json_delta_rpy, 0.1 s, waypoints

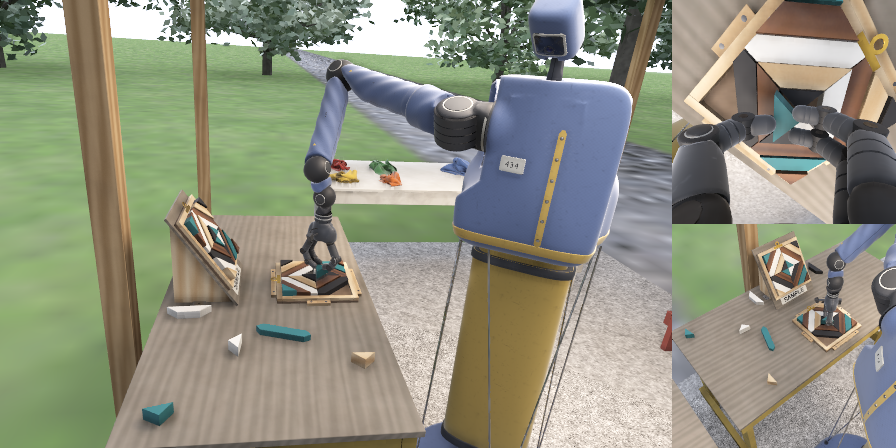R 153 -630 916, 0 0 -100, -14 -99 0, 17, tips 0 -21 159, 15 19 161, -15 17 160. Base. Camera 1479 119 1659, -83 -44 -35, -49 87 6

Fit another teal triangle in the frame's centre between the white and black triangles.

{"arm": {"position": {"x": -1.1, "y": -0.8, "z": -4.2}, "rotation": {"roll": 0.2, "pitch": -0.1, "yaw": -0.8}, "grip": 0.01, "thumb": {"thumb_x": 0.0, "thumb_y": 6.6, "thumb_z": -3.5}, "index": {"index_x": 0.0, "index_y": -6.5, "index_z": -2.9}, "middle": {"middle_x": 0.0, "middle_y": -4.5, "middle_z": -2.5}}, "base": {"forward": -0.1, "left": 0.0, "turn_left": 0.0}}
